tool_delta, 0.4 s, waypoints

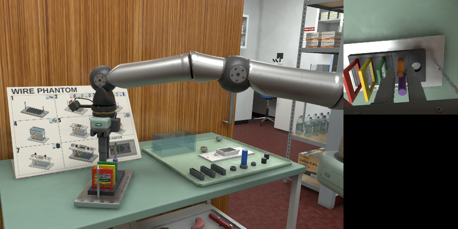R -188 291 826, 0 100 0, 3 0 100, 17. Base. Camera 1242, 1 19 98, 100 -4 0

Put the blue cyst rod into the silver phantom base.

R467513438500500501514 B500500500
